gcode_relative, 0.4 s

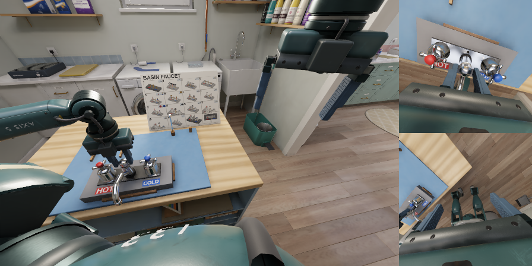R 388 -66 358, 0 0 -100, 0 -100 0, 110. L 283 359 128, 0 0 -100, 55 -83 0, 35. Base. Camera 109 28 492, 71 25 -66, 33 -94 0

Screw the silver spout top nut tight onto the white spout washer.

T2 G91 G1 X0.0 Y0.0 Z0.0 A0.1 B0.0 C45.8 S34.9
